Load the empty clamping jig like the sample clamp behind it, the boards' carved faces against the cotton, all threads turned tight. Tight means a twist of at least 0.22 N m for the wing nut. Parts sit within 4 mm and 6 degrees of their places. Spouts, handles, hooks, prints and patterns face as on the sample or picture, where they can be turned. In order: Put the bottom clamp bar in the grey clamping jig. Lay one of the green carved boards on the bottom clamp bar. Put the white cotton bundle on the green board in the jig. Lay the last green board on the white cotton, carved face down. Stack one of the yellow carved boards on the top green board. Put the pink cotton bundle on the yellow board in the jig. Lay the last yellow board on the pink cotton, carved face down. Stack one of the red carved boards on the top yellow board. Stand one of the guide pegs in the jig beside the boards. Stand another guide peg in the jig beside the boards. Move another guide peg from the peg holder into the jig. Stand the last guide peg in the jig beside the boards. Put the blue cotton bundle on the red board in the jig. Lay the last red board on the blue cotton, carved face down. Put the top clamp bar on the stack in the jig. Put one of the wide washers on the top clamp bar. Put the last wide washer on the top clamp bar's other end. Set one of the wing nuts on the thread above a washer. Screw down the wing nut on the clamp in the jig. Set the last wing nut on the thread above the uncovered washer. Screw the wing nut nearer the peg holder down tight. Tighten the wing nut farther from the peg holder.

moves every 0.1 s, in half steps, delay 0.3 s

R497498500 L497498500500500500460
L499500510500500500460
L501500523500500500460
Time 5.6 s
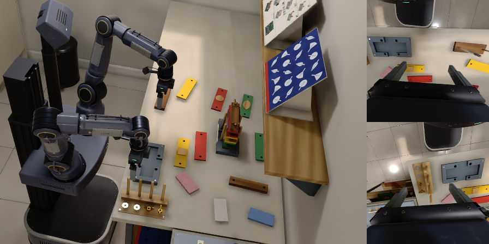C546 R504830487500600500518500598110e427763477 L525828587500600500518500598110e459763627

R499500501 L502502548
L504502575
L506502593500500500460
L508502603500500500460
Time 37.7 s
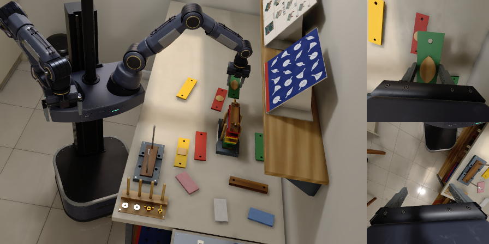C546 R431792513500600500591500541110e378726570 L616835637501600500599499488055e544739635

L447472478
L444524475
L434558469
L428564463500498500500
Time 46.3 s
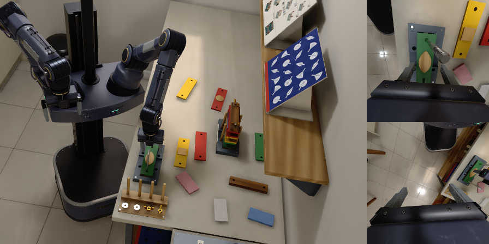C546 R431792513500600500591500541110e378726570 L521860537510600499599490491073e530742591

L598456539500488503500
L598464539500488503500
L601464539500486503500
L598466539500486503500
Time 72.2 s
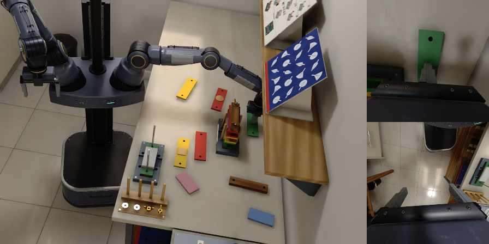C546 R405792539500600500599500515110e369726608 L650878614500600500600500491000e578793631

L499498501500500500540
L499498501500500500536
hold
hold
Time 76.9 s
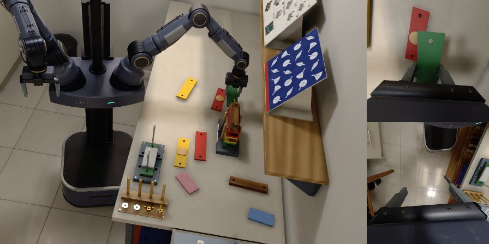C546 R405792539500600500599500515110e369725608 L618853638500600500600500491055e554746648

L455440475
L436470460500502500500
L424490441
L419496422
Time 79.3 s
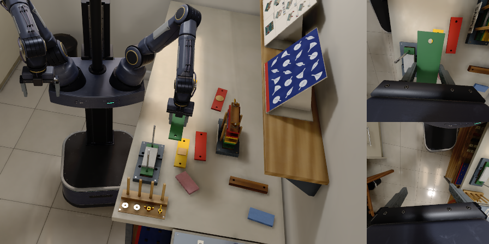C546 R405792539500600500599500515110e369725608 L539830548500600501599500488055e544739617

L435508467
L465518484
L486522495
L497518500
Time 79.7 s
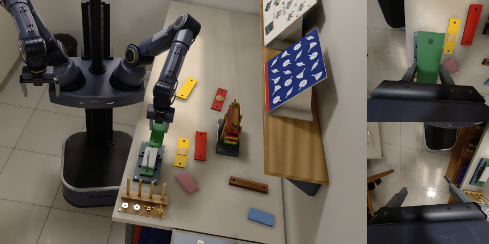C546 R405792539500600500599500515110e369726608 L520830537500600501599500488055e542743605

L500510503
hold
hold
hold
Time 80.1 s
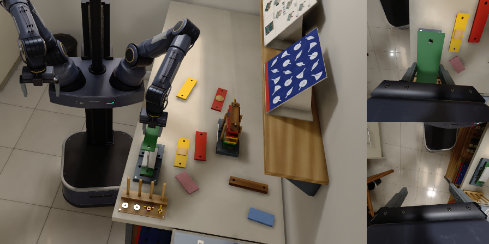C546 R405792539500600500599500515110e369726608 L517835536500600500599500488055e543744603

hold
hold
L501500501
hold
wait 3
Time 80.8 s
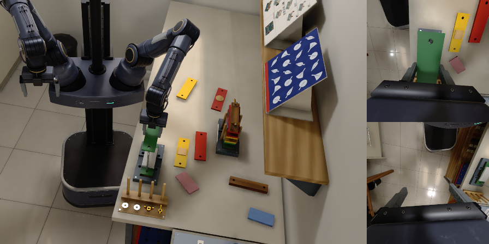C546 R405792539500600500599500515110e369726608 L517835536500600501599500488055e543744603

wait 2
L499500501
L499506501
L500510500
L500510500
L500508500
L500508503
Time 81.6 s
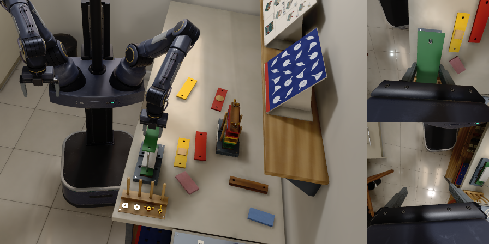C546 R405792539500600500599500515110e369726608 L517836536500600501599500488055e543745602

hold
hold
L499498501
hold
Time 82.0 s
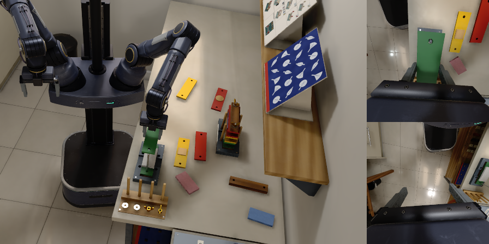C546 R405792539500600500599500515110e369726608 L517838536500600501599500488055e543745602

L499504501
L500514503
L500530503
L500550500
L499564501e513530471
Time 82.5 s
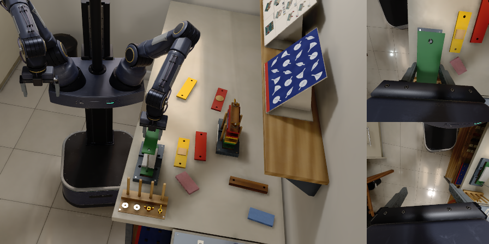C546 R405792539500600500599500515110e369726608 L517840536500600501599500488055e543746601

L499568501e514534470
L500568503
L500570500
L500562500
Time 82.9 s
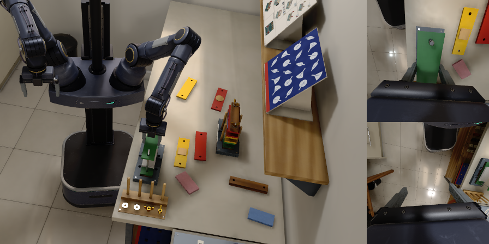C546 R405792539500600500599500515110e369726608 L517852536500600501599500488055e545751596

L499554501
L499542501
L500528503
L500514503
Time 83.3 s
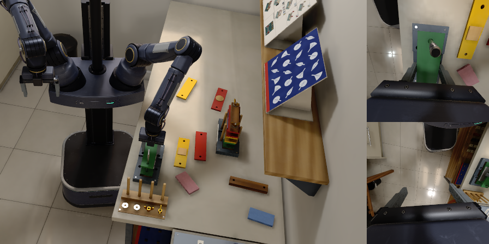C546 R405792539500600500599500515110e369726608 L517865536500600501599500488055e546758589

L500504503
hold
hold
L499500501499500499512
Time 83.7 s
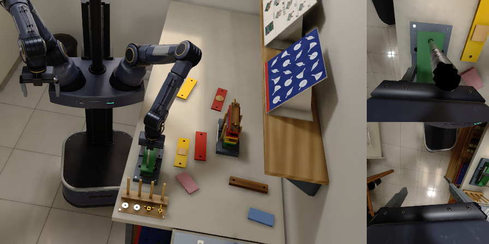C546 R405792539500600500599500515110e369726609 L517869536500600500599500488055e547760587

hold
hold
hold
hold
hold
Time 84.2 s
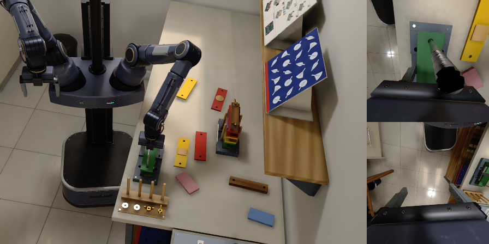C546 R405792539500600500599500515110e369726608 L517870536500600500599500488067e546759587

L501492501
L500476500
L504464501500498500505
L517464499
L540472498e518496525
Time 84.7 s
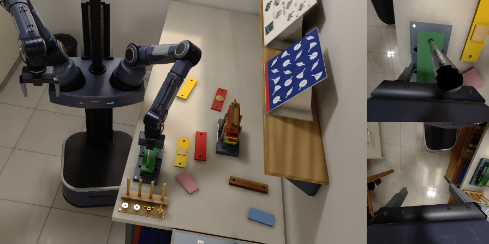C546 R405792539500600500599500515110e369726608 L517868536500600500599500488067e546758588

L571486497500502500500e531508529
L598496503
L604506517
L603514536
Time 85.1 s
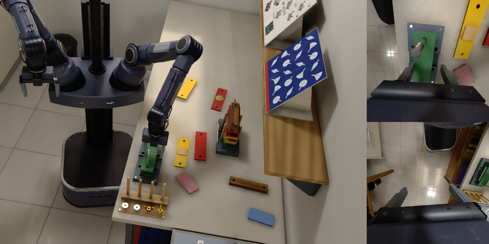C546 R404792539500600500599500515110e369726608 L526862535500600500599500489072e549757593

L590524556
L578532572
L561534581500502500500
L544532573e522502544
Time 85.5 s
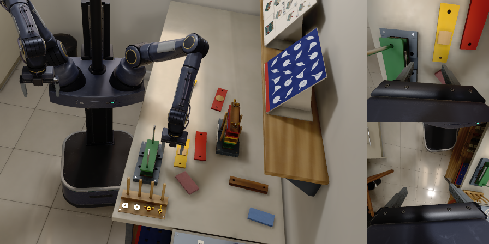C546 R405792539500600500599500515110e369726608 L546865541500600500599500488072e556758602

L526532551
L509528525
hold
hold
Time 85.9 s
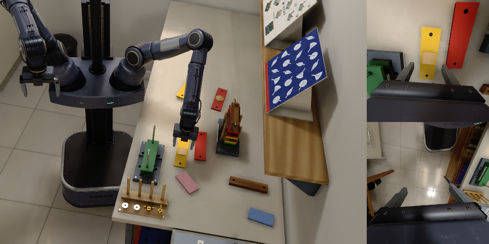C546 R405792539500600500599500515110e369726608 L556872555500600500599500487072e560758611

L499498501
hold
hold
hold
hold
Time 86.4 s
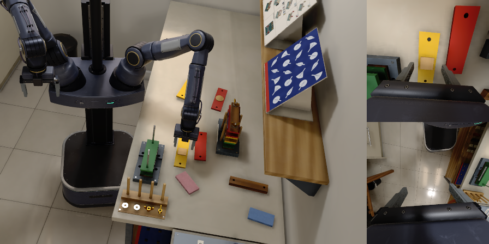C546 R405792539500600500599500515110e369726608 L557875556500600500599500487072e561759610

hold
L499508501
L497520503
L497532503
L497538503
L496534502
L499526501
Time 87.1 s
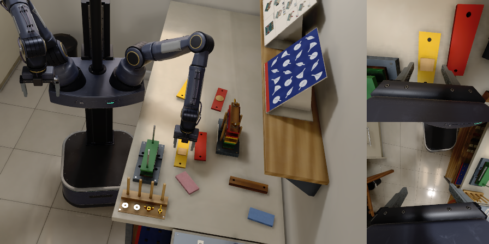C546 R405792539500600500599500515110e369726608 L557879557500600500599500487072e561761609

L499514501
L499504501
hold
L499498501499500499468
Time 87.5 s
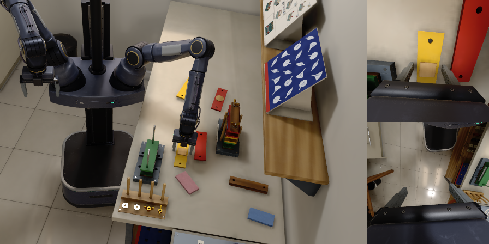C546 R405792539500600500599500515110e369726608 L556885556500600500599500487072e563765606

hold
hold
hold
hold
hold
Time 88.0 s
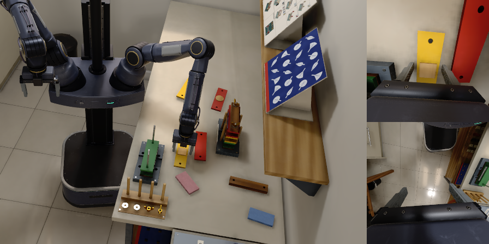C546 R405792539500600500599500515110e369726608 L556885556501600500599499487072e562765606

hold
hold
hold
hold
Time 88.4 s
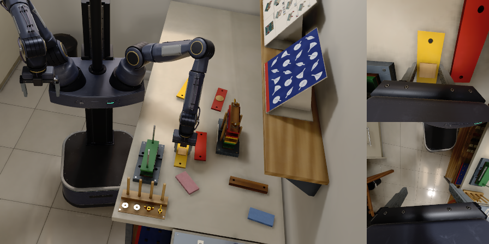C546 R405792539500600500599500515110e369726608 L556885556501600500599499487055e562765606

L497482500
L493462499
L478434491
L463414484e477454519
L452404478
L450402475
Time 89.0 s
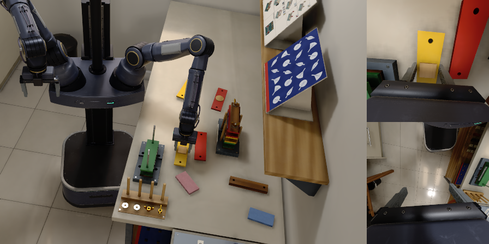C546 R405792539500600500599500515110e369726608 L555878556501600499599499487055e560760608

L447400475
L447402475
L445404474
L444404470
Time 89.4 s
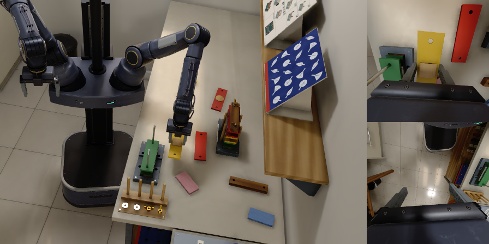C546 R405792539500600500599500515110e369726608 L545857550501600499599499487055e553749611

L439408468500498500500e476478500
L434418466
L425444463
L424468462
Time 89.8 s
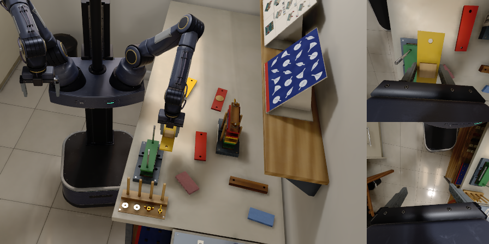C546 R405792539500600500599500515110e369725608 L533838544501600499599499488055e546742612

L444496472
L467512483
L487520496
L496518502
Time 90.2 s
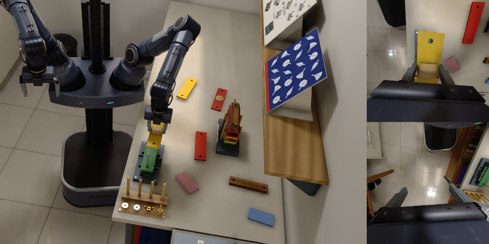C546 R404792539500600500599500515110e369725608 L519830537501600500599499488055e543743606

L500510503499500501500
L501504501
hold
hold
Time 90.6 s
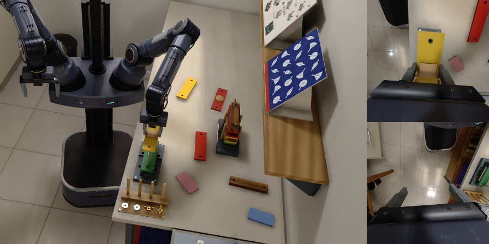C546 R405792539500600500599500515110e369725608 L517834536501600499599499488055e543744603

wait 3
L499500501
L499506501
L499510501
L499510501
L500510503
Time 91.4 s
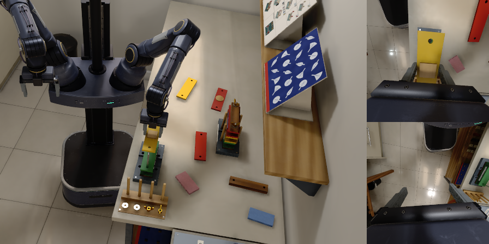C546 R405792539500600500599500515110e369725608 L517835536500600499599500488055e543744603

L500508503
hold
hold
hold
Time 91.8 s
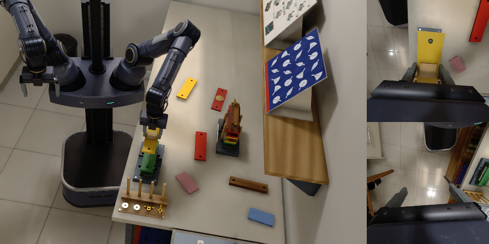C546 R405792539500600500599500515110e369725608 L517837536500600499599500488055e543745602

L499514501
L499534501
L499556501
L501570501e513534468
L500576503e514540464
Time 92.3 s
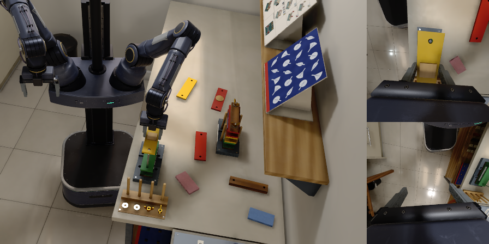C546 R405792539500600500599500515110e369725608 L517840536500600499599500488055e544746601

L500576503500498500500
L499570501
L499562501
L499544501
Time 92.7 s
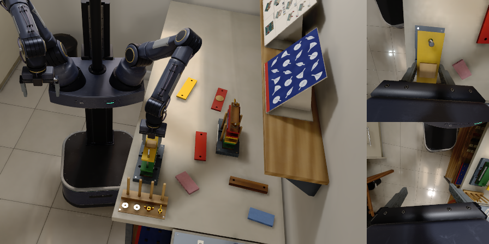C546 R405792539500600500599500515110e369725608 L517854536500600500599500488055e546753594

L500524503
L499508501
hold
hold
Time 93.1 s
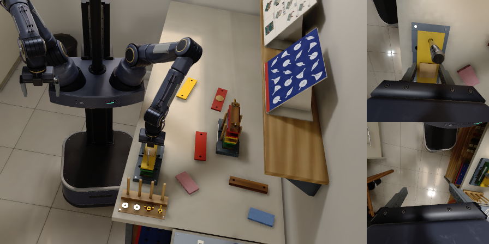C546 R405792539500600500599500515110e369725608 L517866536500600500599500489055e547758589

hold
L501498501500500500512
hold
L499500501
hold
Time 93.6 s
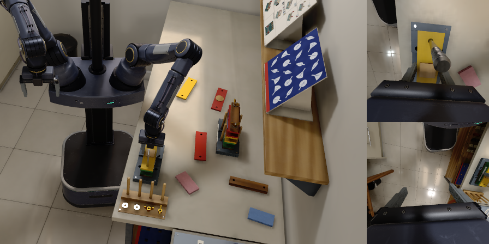C546 R405792539500600500599500515110e369725608 L517867536500600500599500489055e547758589

hold
L500498503
L500490503
L501474501
